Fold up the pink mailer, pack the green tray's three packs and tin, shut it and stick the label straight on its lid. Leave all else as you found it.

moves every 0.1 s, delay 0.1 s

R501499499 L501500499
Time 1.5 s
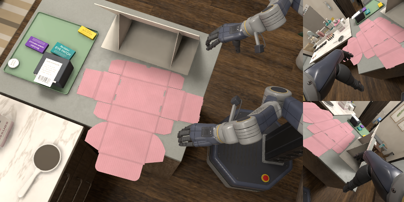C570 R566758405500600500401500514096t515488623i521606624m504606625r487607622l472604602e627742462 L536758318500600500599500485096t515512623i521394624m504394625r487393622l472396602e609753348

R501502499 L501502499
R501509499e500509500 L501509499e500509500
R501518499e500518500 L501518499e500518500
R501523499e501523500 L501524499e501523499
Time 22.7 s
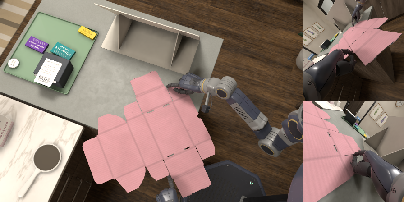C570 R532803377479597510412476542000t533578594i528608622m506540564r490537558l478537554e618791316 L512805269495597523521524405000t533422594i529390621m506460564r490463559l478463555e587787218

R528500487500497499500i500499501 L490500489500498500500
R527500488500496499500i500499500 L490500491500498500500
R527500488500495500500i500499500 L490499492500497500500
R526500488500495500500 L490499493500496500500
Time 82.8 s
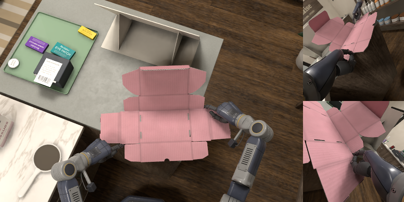C570 R565804350484597518437476574000t533578594i528610621m506540564r490537558l478537554e562773254 L451804310516598513425521437000t532422594i529390622m505460564r490462559l478462555e439783220

B501510490
B501509490
B502509491
B502508492
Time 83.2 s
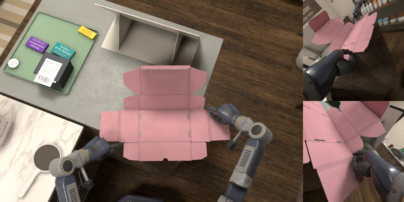C570 R565803348485597519440476576000t533578594i528610621m506540564r490537558l478537554e559773253 L450804312516598513423521439000t532422594i529390622m505460564r490462559l478462555e435783222

B501507493
B501506494
B501505496
B500503497
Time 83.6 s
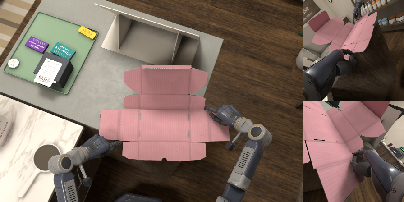C570 R565804347485597519441476577000t533578594i528610621m506540564r490537558l478537554e557773252 L449804314517598513422521441000t532422594i529390622m505460564r490462559l478462555e433783224

hold
B500501499
B501502498
B501502497
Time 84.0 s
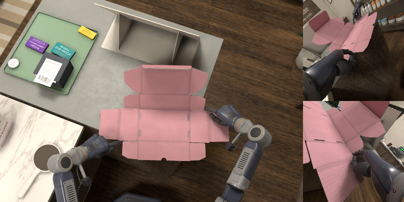C570 R565804347485597519442476578000t533578594i528610621m506540564r490537558l478537554e557773252 L449804314517598512422521441000t532422594i529390622m505460564r490462559l478462555e432783224

hold
hold
hold
R496499497 L493499504
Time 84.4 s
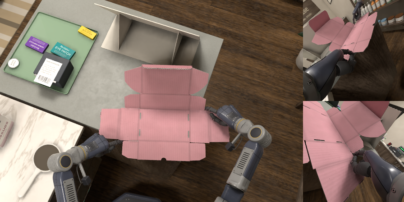C570 R565804347486597519442476578000t533578594i528610621m506540564r490537558l478537554e557773252 L449804315517598512422521442000t532422594i529390622m505460564r490462559l478462555e432783225

R491500495501501500500 L486499509
R489500494 L483500511500501500500
R489499494500501500500 L484500511
R490498494 L484500511
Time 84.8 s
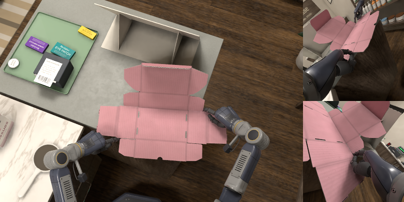C570 R562804345486597520443476578000t533578594i528610621m506540564r490537558l478537554e554776249 L444804318517598512421521442000t532422594i529390622m505460564r490462559l478462555e429785231

R490499494 L485499511
R490500494 L485499513500500500500
R489500494 L485500513500500500500i497496499
R489500497i501501500 L485500511501498500500i497495498
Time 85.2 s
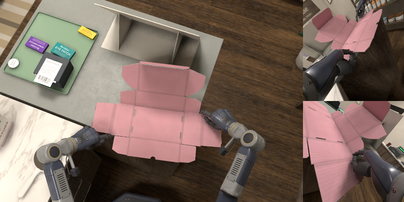C570 R558804343486597520443476579000t533578594i528609621m506540564r490537558l478537554e551778246 L438804323517598511420521444000t532422594i533395623m505460564r490462559l478462555e425786238

R490500500500498500500 L487499509i494493498
R494500501 L491499506i493493498
L496500504500497500500i492491497
Li491490497
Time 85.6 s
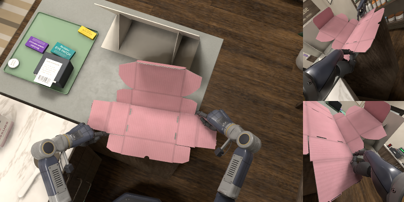C570 R555803342485597520442475578000t533578594i529610621m506540564r490537558l478537554e551778246 L434804325517598512420521444000t532422594i534396623m505460564r490462559l478462555e424786240

Ri501499500 Li490489496
hold
L499499504i489488496
Ri500499500 Li489488495
R500501501 Li488487495
Li490486494
Li490485494
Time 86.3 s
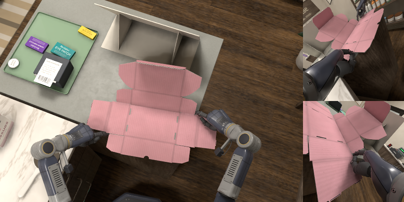C570 R555804343485597520442475578000t533578594i530610621m506540564r490537558l478537554e551778246 L434804324517598511420521444000t532422594i532395622m505460564r490462559l478462555e424786240

Ri499499501 Li489484494
hold
R503498499500498500500 L498498502i488484493
R510493498500495500500 L497498496i487483493
R506488496499491500500 L496498490i487484492
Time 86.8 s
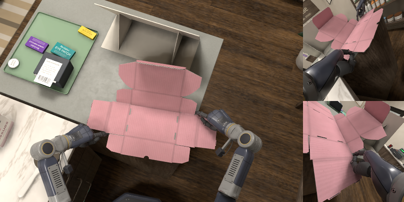C570 R556802342485597519439475575000t533578594i529609622m506540564r490537558l478537554e552777247 L433804323517598511420520444000t532422594i528391622m505460564r490462559l478462555e425786239

R492484492498486500500i500501500 L497498487501496500500
R474487491497483501500 L497494485501500501500i500497498
R457496494496483501500 L495488486503505503500i507505502
R447503497496484501500 L498485488505509504500i510508503
